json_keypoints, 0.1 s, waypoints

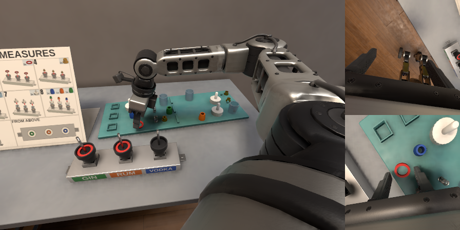R 452 -272 924, 21 14 -97, 58 -81 1, 50. L 452 251 1178, 0 0 -100, 0 -100 0, 110. Base. Head -47 41. Camera 97 -62 1284, 51 -56 -65, -74 -68 0
{"right": {"points": [427.3, -288.8, 1040.6, 431.9, -243.8, 924.1, 472.6, -300.5, 924.7]}, "left": {"points": [451.7, 250.8, 1298.4, 451.9, 185.7, 1178.5, 451.7, 315.7, 1178.4]}, "base": [0.0, 0.0, 0.000], "head": [-0.826, 0.709]}

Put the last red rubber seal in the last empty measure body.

{"right": {"points": [429.3, -286.9, 1026.7, 433.6, -241.8, 910.2, 474.3, -298.5, 910.8]}, "left": {"points": [451.8, 250.8, 1298.4, 451.9, 185.7, 1178.5, 451.8, 315.7, 1178.3]}, "base": [-0.2, 0.1, 0.000], "head": [-0.816, 0.707]}
